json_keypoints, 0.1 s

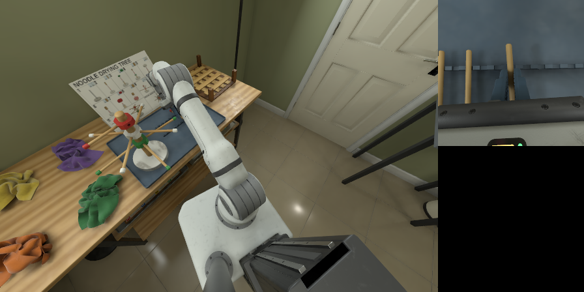R 650 24 47, -48 -22 -85, -42 91 0, 9. Base. Camera -14 116 673, 48 -26 -84, -47 -88 0
{"arm": {"points": [708.1, 50.0, 148.7, 656.2, 10.4, 47.0, 644.0, 37.0, 47.0]}, "base": [0.0, 0.0, 0.000]}

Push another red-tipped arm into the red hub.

{"arm": {"points": [673.8, 70.6, 193.9, 638.0, 16.4, 92.2, 619.2, 35.6, 92.1]}, "base": [0.1, 0.0, 0.000]}
